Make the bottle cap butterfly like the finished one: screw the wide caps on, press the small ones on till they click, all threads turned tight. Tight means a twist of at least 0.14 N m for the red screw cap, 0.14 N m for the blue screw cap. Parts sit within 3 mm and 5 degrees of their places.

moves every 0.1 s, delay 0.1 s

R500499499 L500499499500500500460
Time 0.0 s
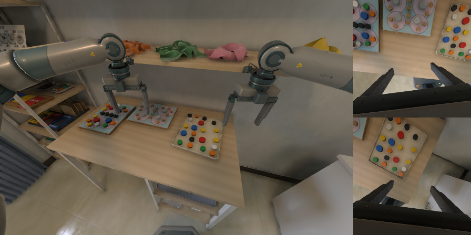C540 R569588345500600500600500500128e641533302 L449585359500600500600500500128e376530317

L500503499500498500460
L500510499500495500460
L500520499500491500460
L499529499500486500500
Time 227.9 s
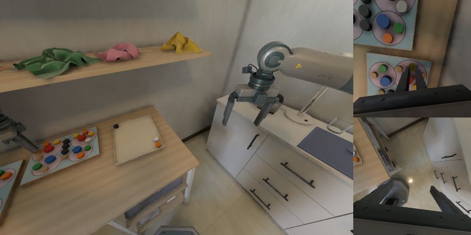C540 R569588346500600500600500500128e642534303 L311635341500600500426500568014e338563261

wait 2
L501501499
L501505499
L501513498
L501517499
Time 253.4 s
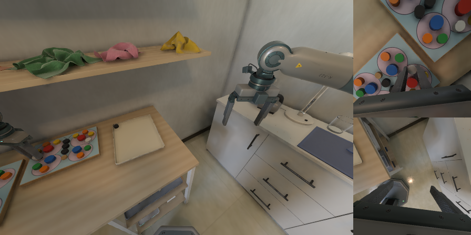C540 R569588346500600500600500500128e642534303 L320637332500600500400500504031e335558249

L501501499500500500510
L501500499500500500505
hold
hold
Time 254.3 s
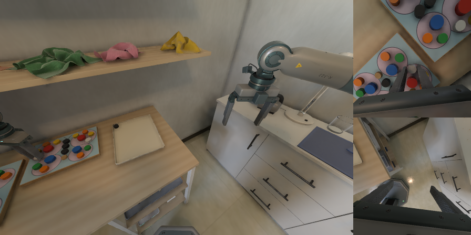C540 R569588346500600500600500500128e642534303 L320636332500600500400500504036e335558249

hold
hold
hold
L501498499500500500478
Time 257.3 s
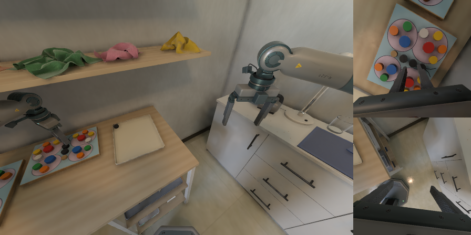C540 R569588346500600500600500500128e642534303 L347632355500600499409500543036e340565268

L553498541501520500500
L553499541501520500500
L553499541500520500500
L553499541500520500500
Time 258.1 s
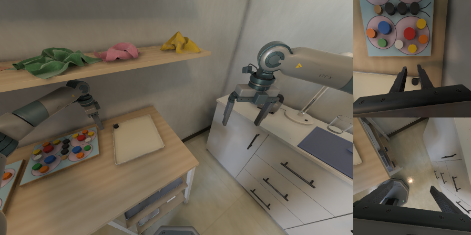C540 R569588345500600500600500500128e641534302 L382632384500600499439501580036e359571301

L534513526501517500500
L525511519501513500500
L515507511501508500500
L508504505
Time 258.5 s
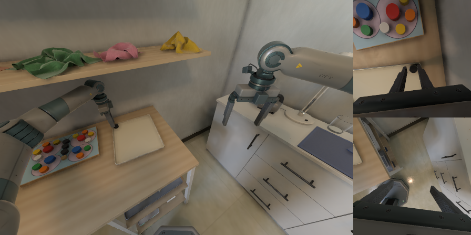C540 R569588345500600500600500500128e641534302 L394636393500600499456501590036e369573311

L503501501500502500500
L501500500
hold
hold
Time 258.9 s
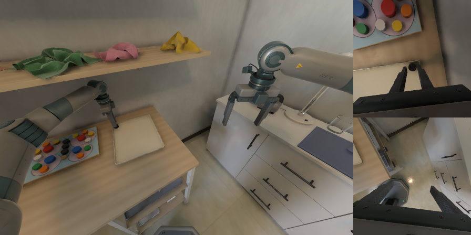C540 R569588345500600500600500500128e641534302 L395637395500600499458501591036e371574313

hold
hold
hold
L500499498
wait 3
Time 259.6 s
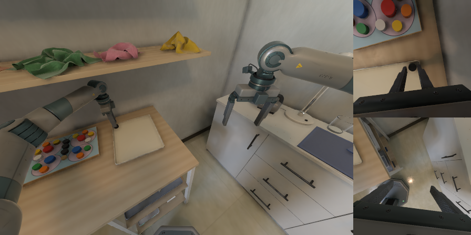C540 R569588345500600500600500500128e641534302 L395637394500600499458501591036e371574313

L500506498
L500512498
L500516498
L500513499
L500508499
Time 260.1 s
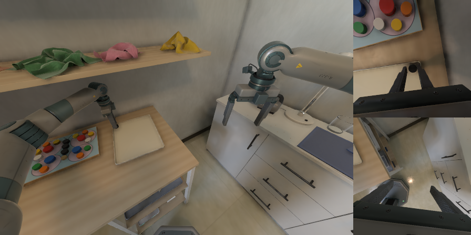C540 R569588345500600500600500500128e641534302 L395641394500600499458501591036e371575313

L500504499
hold
hold
L500499499501500500497
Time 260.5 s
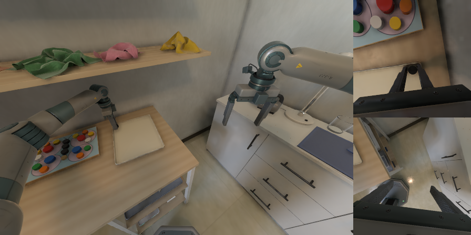C540 R569588345500600500600500500128e641534302 L395643394500600499458501591036e371576313

hold
hold
hold
L500498499500500500467
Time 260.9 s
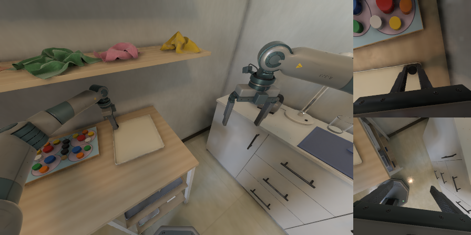C540 R569588345500600500600500500128e641534302 L395643394500600500458500591033e371576312

hold
L500497499
L501489499
L500479498
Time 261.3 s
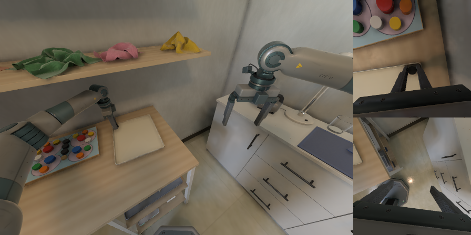C540 R569588345500600500600500500128e641534302 L395643394500600500458500591030e371576312

L495473492500504500500
L489474483500509500500
L481479471500514500500
L474485462500518500500
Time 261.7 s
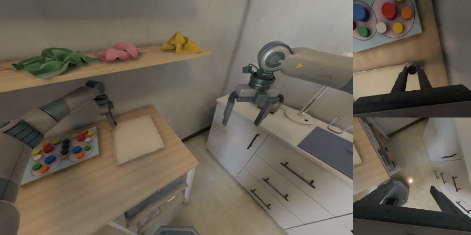C540 R569588345500600500600500500128e641534302 L393636392500600500462500592030e368573310

L467492453499520500500
L463496448499521499500
L461498445499520500500
L461499444499520500500
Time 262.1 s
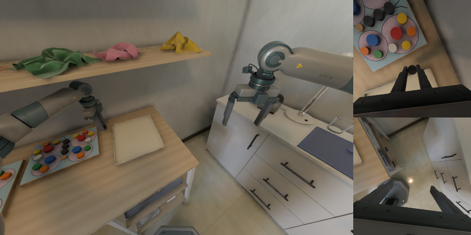C540 R569588345500600500600500500128e641534302 L383632378500600501484499599030e356570297

L462499444499521500500
L462499444499521500500
L462499444499521499500
L462499445499520500500
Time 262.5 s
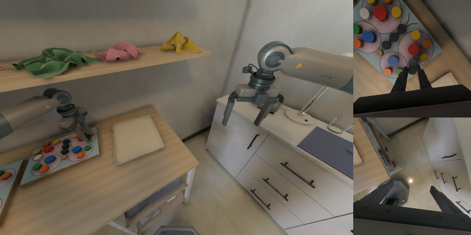C540 R569588345500600500600500500128e642534303 L370632359499600500509500600030e344567278

L465499449499520500500
L469499454500520500500
L476501463500517500500
L482503473500513500500
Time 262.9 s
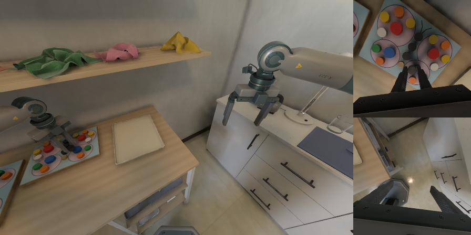C540 R569588346500600500600500500128e642534303 L358632341500600500533500595030e337561259

L489503484500508500500
L494502491499505500500
hold
hold
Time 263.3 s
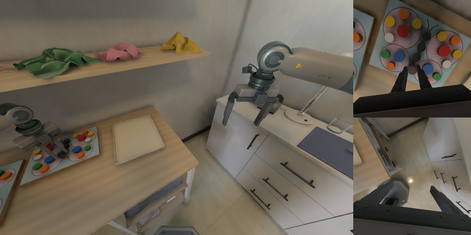C540 R569588346500600500600500500128e642534303 L353633334500600500544500590030e335558251

hold
hold
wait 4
L501504500
L500510501
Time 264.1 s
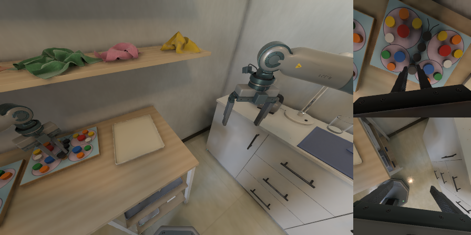C540 R569588346500600500600500500128e641534303 L352634334500600499545501589030e335558251

L500515501
L500515500
L501511499
L501506499
